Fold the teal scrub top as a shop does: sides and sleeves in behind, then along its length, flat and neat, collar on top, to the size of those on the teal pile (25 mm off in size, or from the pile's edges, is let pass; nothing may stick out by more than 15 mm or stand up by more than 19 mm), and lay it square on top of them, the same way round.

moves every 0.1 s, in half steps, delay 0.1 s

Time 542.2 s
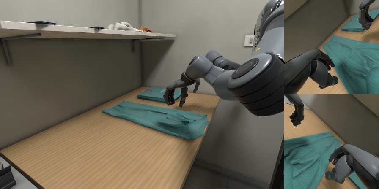C518 R569571478496600502406496534032t517523624i526571625m506571625r485571621e676549498 L537571428497600502572504430031t517477624i526429625m506429625r485429621e553523319

hold
hold
R500500500
R501502502
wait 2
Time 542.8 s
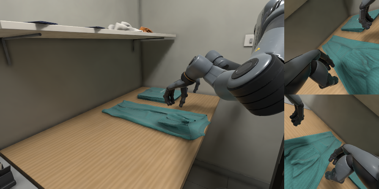C518 R569572478496600502406496534032t517523624i526571625m506571625r485571621e676549498 L537571428497600502572503430031t517477624i526429625m506429625r485429621e553523319

hold
R498504492500492500500t500499500i500501500m500501500r500501500 L499502496500504500500t500503500i500498500m500497500r500497500
R495508483500484500500 L496504493500510500500t500505500i500496500m500496500r500496500
R494510479500480500500 L496506491500512500500
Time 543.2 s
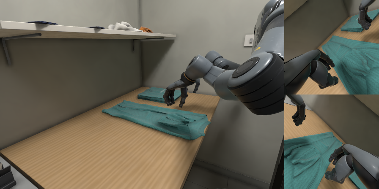C518 R568572477496600501405496531033t517522624i526571625m506571625r485571621e676548498 L537572428497600502570503429033t517478624i526428625m506428625r485428621e553522318

R494512477500478500500 L493506489500514500500
R493514475500478500500 L493508489500516500500
R491514473500476500500 L493510489500518500500
R491516473498474499500 L493510489500518500500
